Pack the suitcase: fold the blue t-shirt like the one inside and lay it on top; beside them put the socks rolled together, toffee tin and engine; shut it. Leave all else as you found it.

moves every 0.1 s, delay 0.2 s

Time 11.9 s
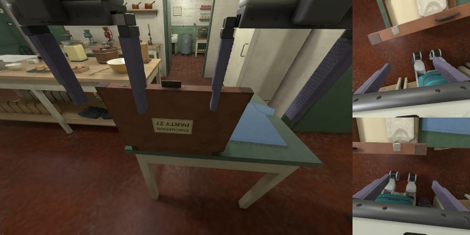C539 R536533296500600500598500478128e592479247 L467533300500600500598500479128e399485275 E512539

hold
E492500
E471500
E440499
E407499
E380498
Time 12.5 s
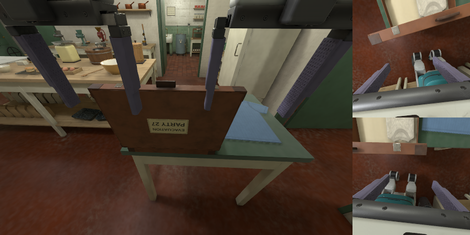C539 R529533299500600500599500489128e589479257 L460533296500600500599500489128e395485264 E506539

E361498
E352498
E354498
E367498
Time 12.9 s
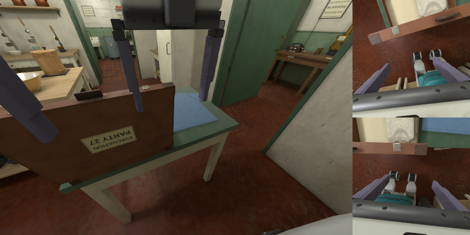C538 R486533303500600500590500544128e560479300 L430533264500600500590500544128e392485202 E474538

E390499
E422499
E456499
hold
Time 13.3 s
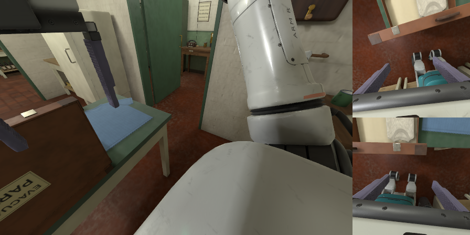C538 R451534287500600500556500583128e517479321 L421533225500600500556500583128e420485152 E444538

hold
hold
hold
hold
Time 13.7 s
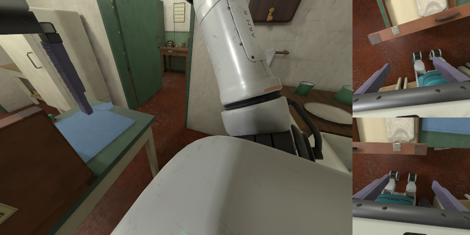C538 R447534283500600500550500586128e510479321 L422533219500600500550500586128e425485147 E440538

hold
R500499500 L500499500
R500495500e500495500 L500495500e500495500
R500487500e500487500 L500487500e500487500
R500480500e500481500 L500480500e500481500
R500475500e500479499 L500475500e501478501
R500476500e500479499 L500476500e501479501
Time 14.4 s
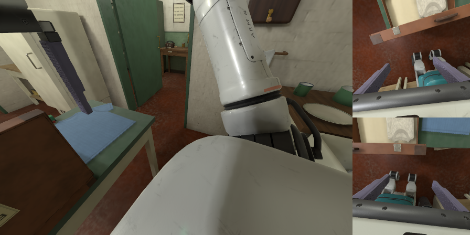C538 R447533283500600500551500586128e510479321 L422532219500600500550500586128e425485147 E440538

R500480500e500480500 L500479500e500480500
R500480500e500480500 L500480500e500480500
R500481500e500480500 L500481500e500480500
R500480500e500480500 L500480500e500480500
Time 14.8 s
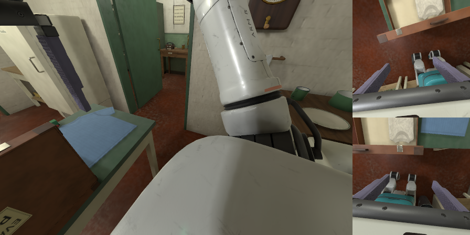C538 R447532283500600500550500586128e510478321 L422531219500600500550500586128e425483147 E440538

R500480500e500480500 L500480500e500480500
R500481500e500480500 L500481500e499480500
R500486500e500481502 L500486500e499481499
R500493500e500488502 L500493500e499488499
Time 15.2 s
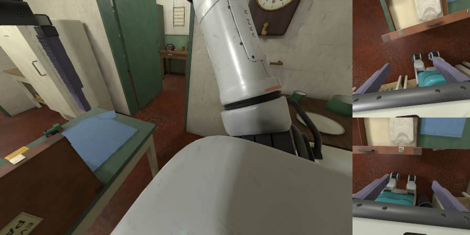C538 R447532283500600500550500586128e510478321 L422531219500600500550500586128e425483147 E440538

hold
hold
hold
hold
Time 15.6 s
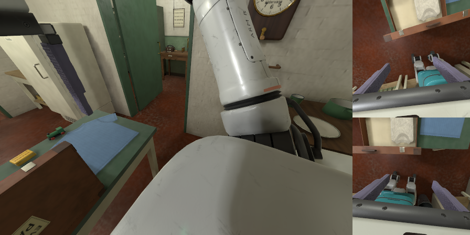C538 R447534283500600500550500586128e510479322 L422533219500600500550500586128e425485146 E440538

hold
E511499
E535497
E569493
E601489
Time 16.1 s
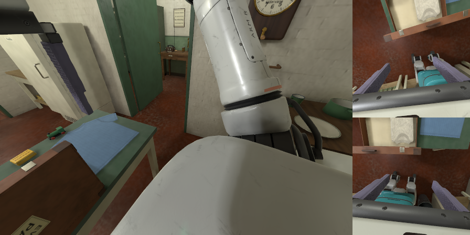C537 R448534284500600500553500585128e513479321 L422533221500600500552500585128e423485148 E441538

E624486
E634485
E629486
E610488
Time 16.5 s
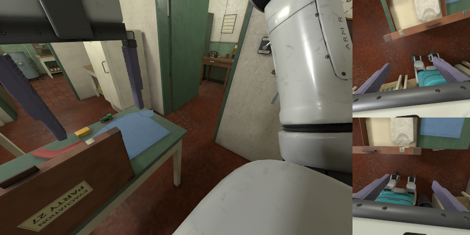C535 R477535301500600500584500555128e551480307 L426534254500600500583500555128e397486188 E466535

E579492
hold
hold
hold
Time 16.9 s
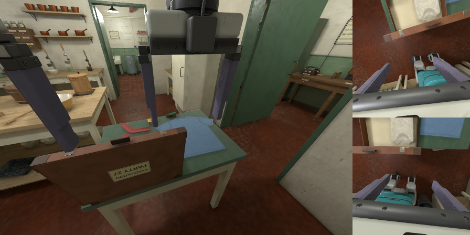C532 R511536303500600500599500512128e580482276 L445535284500600500599500512128e390487237 E493532

hold
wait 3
B500500499
B501500494
B502500487
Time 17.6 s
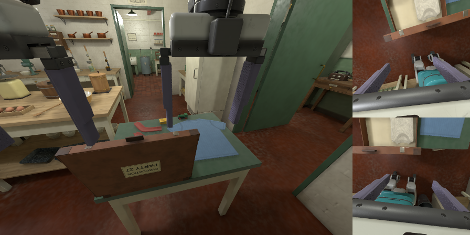C532 R514536302500600500600500508128e582482272 L447535286500600500600500509128e390487242 E495532

B503500479
L501500501 B505500471
B506500464
B507500457
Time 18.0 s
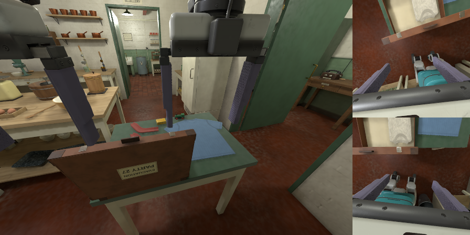C532 R514536302500600500600500508128e583482272 L448535286500600500600500509128e391487244 E495532

R501500500 B507499450
L501500500 B508499444
B509500439
B510500435
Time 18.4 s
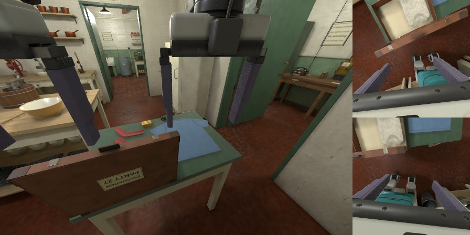C532 R515536302500600500600500508128e584482271 L448535286500600500600500509128e391487245 E495532

B511499430
B512499426
B512499423
R501500500 B512499421
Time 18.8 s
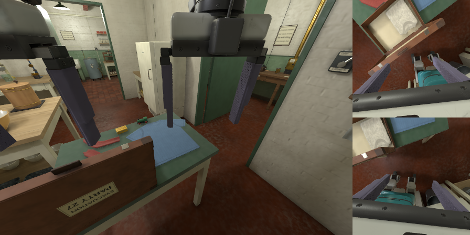C532 R515536302500600500600500508128e584482271 L448535286500600500600500509128e391487246 E495532

B512499419
B513499419
B513499419
B512499419
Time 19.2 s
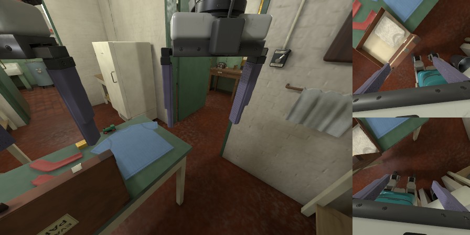C532 R515536302500600500600500508128e583482272 L448535286500600500600500509128e390487242 E495532

B512499421
B512499423
B511500426
B511500430
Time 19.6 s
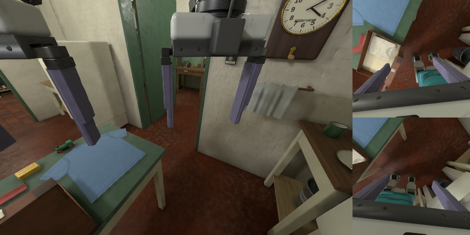C532 R515536302500600500600500508128e584482271 L448535286500600500600500509128e391487246 E495532

B510499434
B510499439
R500500500 B509500444
B508500450
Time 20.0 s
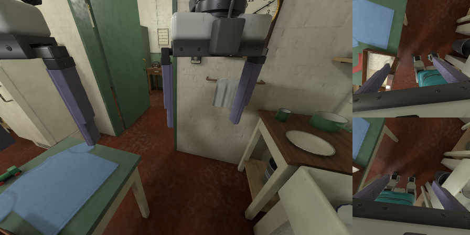C532 R515536302500600500600500508128e583482272 L448535286500600500600500509128e390487242 E495532

B506500457
B505499464
B504499471
B504500478
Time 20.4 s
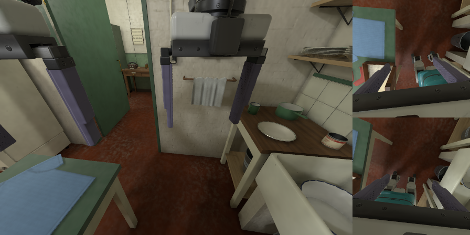C532 R515536302500600500600500508128e583482272 L448535286500600500600500509128e391487244 E495532

R499500500 L499500499 B502501486
R498500500 L498500499 B501500494
B503500499
B509500501
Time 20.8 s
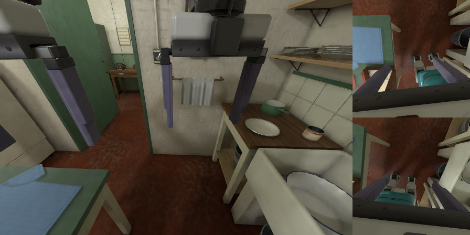C532 R514536302500600500600500508128e582482272 L448535286500600500600500509128e390487242 E495532

B517500500
B526500500
B533500500
B539500500
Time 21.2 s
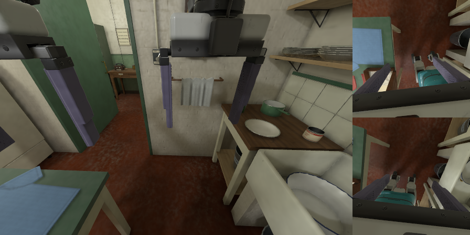C532 R514536302500600500600500508128e582482273 L448535286500600500600500509128e390487242 E495532

B546500500
B552500500
B556500500
B560500500
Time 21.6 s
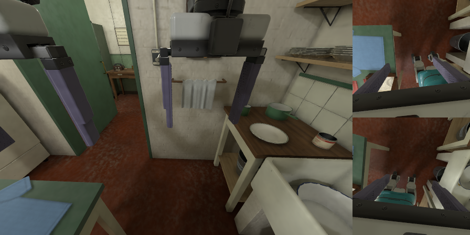C532 R514536302500600500600500508128e582482276 L448535286500600500600500509128e390487245 E495532

B564500501
B567500501
B569500500
B569500500
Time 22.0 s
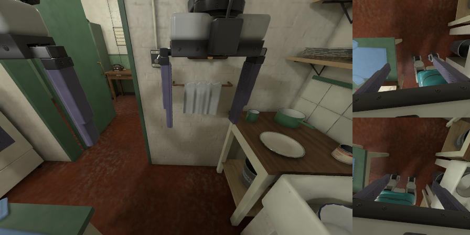C532 R514536302500600500600500508128e582482277 L448535286500600500600500509128e390487246 E495532

B569500500
B569500500
B568500500
B565500501
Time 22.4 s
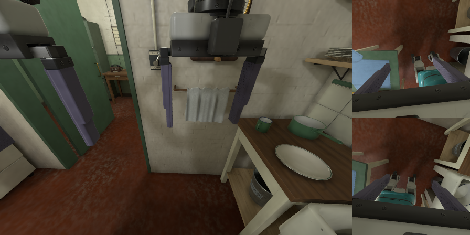C532 R514536302500600500600500508128e582482276 L448535286500600500600500509128e390487246 E495532

B562500501
B557500500
B552500500
B547500500
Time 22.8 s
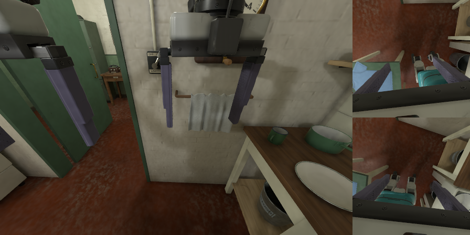C532 R514536302500600500600500508128e582482272 L448535286500600500600500509128e390487242 E495532

B542500500
B535500500
B527500500
B519500500
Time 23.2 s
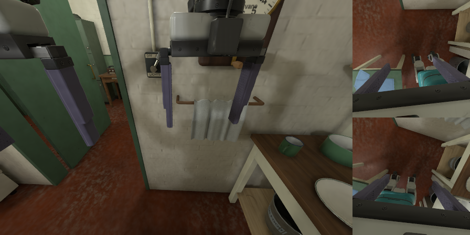C532 R514536302500600500600500508128e582482274 L448535286500600500600500509128e390487243 E495532

B512500500
B506500501
B505500508
B510500520
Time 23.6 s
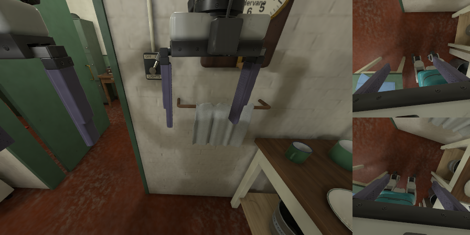C532 R514536302500600500600500508128e582482273 L448535286500600500600500509128e390487242 E495532

B518501533
B526501545
R498501502 L498501502 B532502556
B536502565
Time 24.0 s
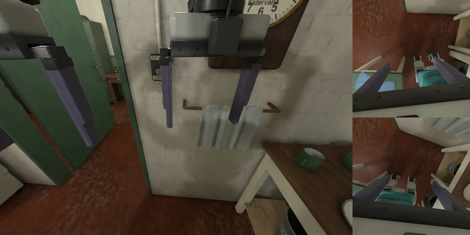C532 R514536302500600500600500508128e581482276 L448535286500600500600500509128e389487242 E495532

B539502570
B540502572
R500500501 L500500500 B540503572
B538503569
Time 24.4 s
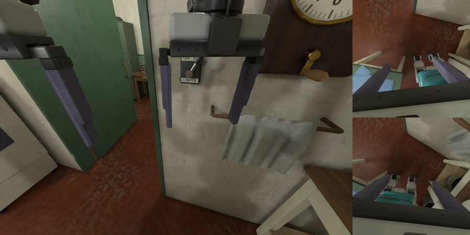C532 R514536302500600500600500508128e582482273 L447535286500600500600500509128e390487242 E495532

B535502564
B530502556
B524501545
B518501532
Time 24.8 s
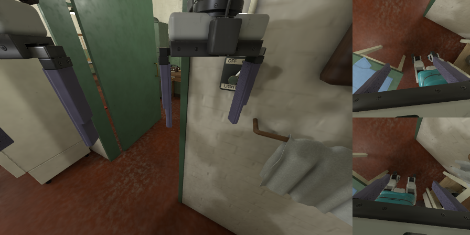C532 R514536302500600500600500508128e580482275 L447535286500600500600500509128e389487241 E495532

B511500519
L501500500
R502499498
R502499498
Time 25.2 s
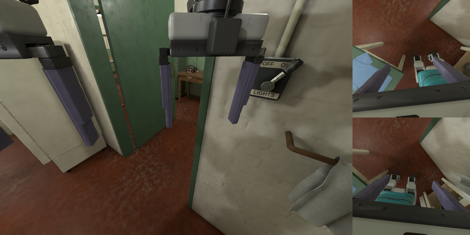C532 R514536302500600500600500508128e582482272 L447535286501600500600499509128e390487241 E495532

hold
L500500501
hold
hold
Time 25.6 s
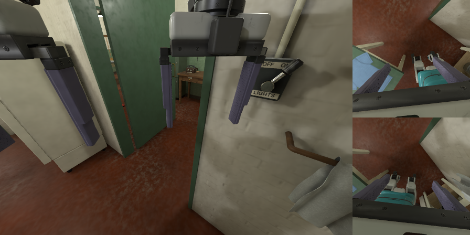C532 R514536302500600500600500508128e582482272 L447535286500600500600500509128e390487242 E495532

hold
hold
B501500501
B503500507
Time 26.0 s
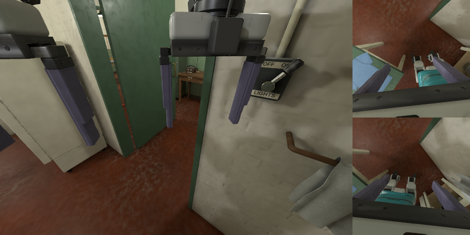C532 R514536302500600500600500508128e582482272 L448535286500600500600500509128e390487242 E495532

B507500517
B512500529
B517501539
R499500501 B521501549
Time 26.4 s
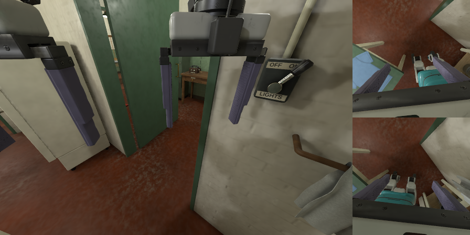C532 R514536302500600500600500508128e582482273 L448535286500600500600500509128e390487242 E495532

L499500500 B525501557
R499500500 B528501563
L499500500 B530502569
B531503574
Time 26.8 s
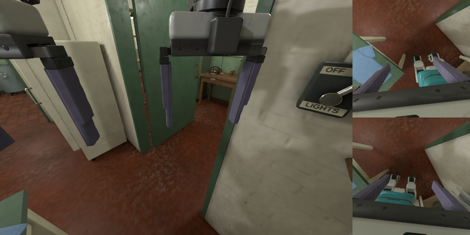C532 R514536302500600500600500508128e582482273 L447535286500600500600500509128e390487242 E495532

B532503576
R499500500 B533502577
B533502577
B532502574
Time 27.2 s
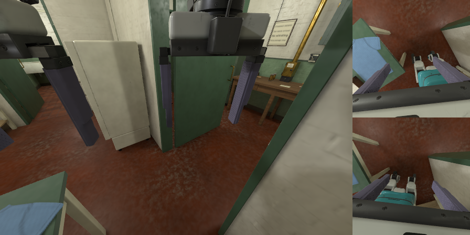C532 R514536302500600500600500508128e584482268 L447535286500600500600500509128e391487243 E495532

B531502570
B528502566
B525502559
B522501551
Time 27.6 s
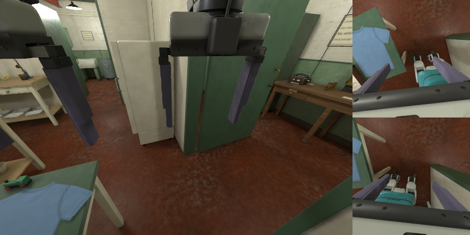C532 R514536302500600500600500508128e583482269 L447535286500600500600500509128e391487243 E495532

B518500542
L501500500 B514500532
R501500499 B509500522
B504500511
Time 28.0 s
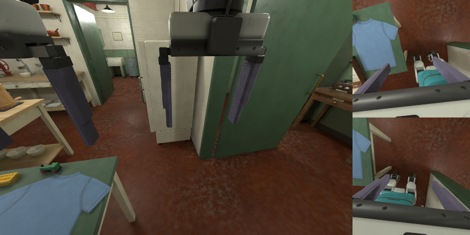C532 R514536302500600500600500508128e582482272 L447535286500600500600500509128e390487241 E495532

B504500503
B511500499
R501500501 B523500499
L500501504 B535500500
